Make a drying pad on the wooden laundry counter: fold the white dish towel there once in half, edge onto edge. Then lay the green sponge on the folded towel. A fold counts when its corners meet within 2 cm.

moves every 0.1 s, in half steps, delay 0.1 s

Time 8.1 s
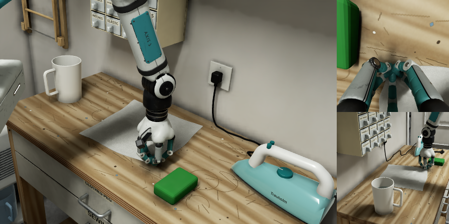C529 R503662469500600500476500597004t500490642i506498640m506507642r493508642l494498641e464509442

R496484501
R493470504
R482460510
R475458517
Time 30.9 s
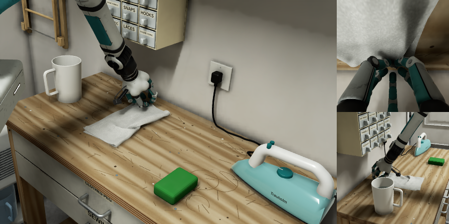C529 R492659558536583543497455589022t500482647i518494647m512516647r489515647l482494647e440527474

R499500496t500506500i494502500m496495500r503496500l505502500
R499500496t500506500i494502500m496495500r503495500l506502500
R497502497t500506499i494502499m496495499r503495499l506502499
Rt500506499i493502500m496494499r504495499l506502499
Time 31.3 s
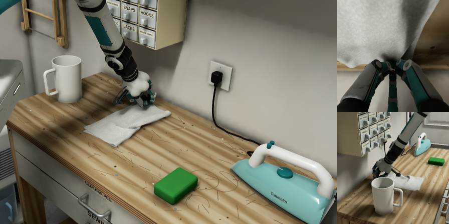C529 R492660558536583543497455589009t500489647i512496648m507510648r492511647l487496647e440528474

Rt500507499i492502501m495493501r504495499l508502501
Rt500507499i491502500r505494501l508502501
Rt500509499i490502498m494491498r506493501l510503499
Rt500510498i490502496m494490496r507491498l511503496
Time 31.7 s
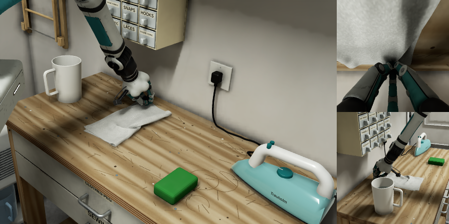C529 R492660558536583543497455589006t500491649i509498651m506510652r493509650l489497651e440528474

Rr507491496
Rt500519490i477506488m486479487r514480487l524507487
R496498496t500533478i459512470m475463469r525465469l542513469
R496492496t500543466i447516448m467453447r533455448l555517448
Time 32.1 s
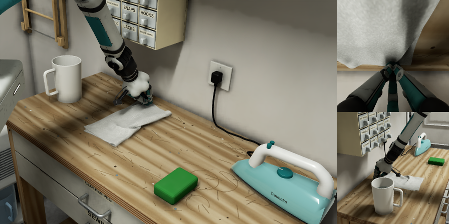C529 R492660558536583543497455589003t500492651i508499651m505509652r494508652l490497652e440528474

R496484498m468453447l554517447
R492482500
R487484501
R489490499t500540467
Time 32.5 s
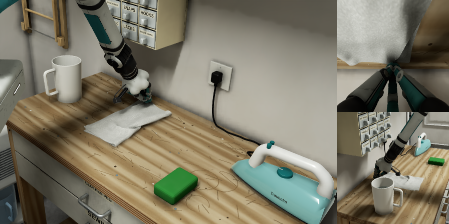C529 R491658559536583543497455589000t500495650i506501650m503509651r495506651l492498651e440526474

hold
hold
Rt500501498i496498499m499493498r503496498l506501498
Rt500501497
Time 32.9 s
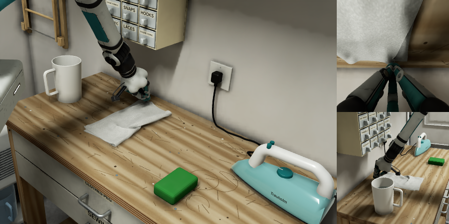C529 R490657559536583543497455589000t500495649i507501650m503509651r495506651l491498651e439525474

Rt500502497m498493497
Rt500506496i493501497m496492496r505494497l508503496
R496496496t500515491i479506488m487480488r514482488l522508488
Rt500514492i481506490m488482490r513484490l520508490
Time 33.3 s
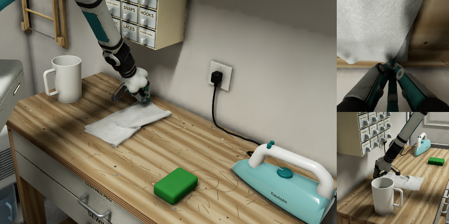C529 R490657559536583543497455589003t500490650i509497651m505508651r494507651l490496652e439525474

Rt500510494i486505493m492487493r510488493l514507493
Rt500506496i492503496m496491496r507493496l508505496
Ri492503496m496491496r507493496
Rm495490495r508492495l508506496
Ri490504495m494489494l509506495
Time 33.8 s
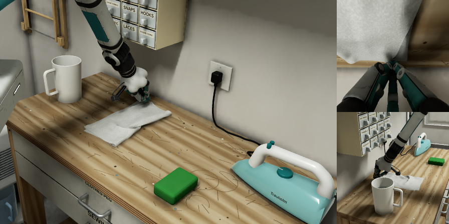C529 R490656559536583543497455589003t500490649i509497652m506508652r495507651l491496651e439525474

Rt500507495r509491494l509507495
Rm494489494
R492490491t500503497i495503496m497491496r507493496l505506497
R484480482t500492499i507499499m504501498r500503499l493502500
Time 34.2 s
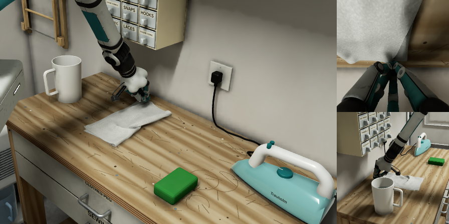C529 R490656559536583543497455589004t500490648i509498651m507509652r496508651l492497651e439525474

R479472473t500481498i520495497m511512496r493512496l480498498
R478468466t500480498i525493498m514517496r491516496l482498495
R476468462i517495497m510513496r490515498l480496497
R475470458t500494500m505508498r493509499l488496498
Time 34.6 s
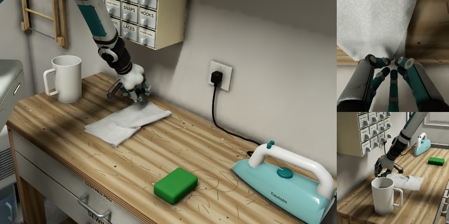C529 R486651555536583543497455589027t500474646i523494649m515516649r493515648l480497649e437518472

R479478465i501499499m500503499r495504500l494497500
Rt500500501l499498500
Rr498501500l500498500
Ri499500500m499500500r498500500l501498500
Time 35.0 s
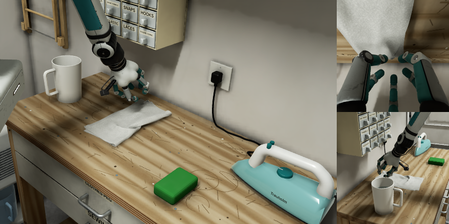C529 R482647549536583543497455589045t500468646i531491647m519524647r485524647l470493647e435511469

R499498496t500501500
hold
hold
R511504509503510500500i499500500
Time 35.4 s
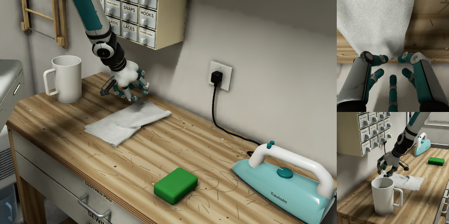C529 R483647549536583543497455589044t500469646i530491647m519524647r484524647l470491647e435511469

R530510527507524499500m499500500r499500500l502500500
R536516537509532498500t500501500i498500500
R535516536510530496500
R530516530507524496500m499499500
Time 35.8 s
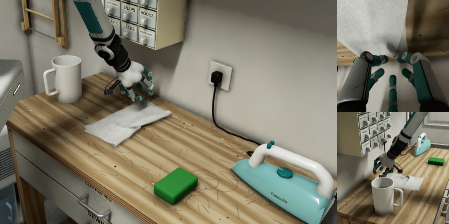C529 R489650555544581540512451586044t500470646i528491647m518524647r483524647l472491647e435517472

R524516524506518497500
R517516519504512499500
R511518515t500501500
R507518510501502499500
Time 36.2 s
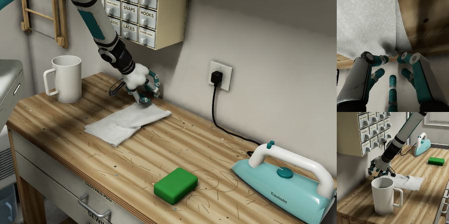C529 R495654561550579537522448582043t500470646i528491647m517524647r483524647l472491647e436526476

R504518507
R501512504
R499504499
hold
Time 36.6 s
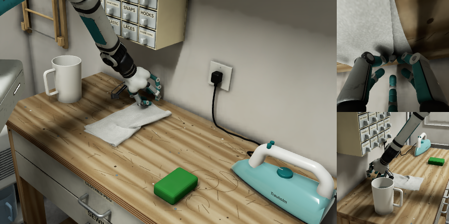C529 R496658563550578537522447582042t500471646i528491647m517523647r483524647l472491647e437531477

hold
Ri499500500r501499500l502500500
R499500496i498501499m499499499r502498499l503500499
R497502494t500505498i491503496m495493496r506492496l509503496
R497502494t500501500i498500500m499499500r501498500l502501500
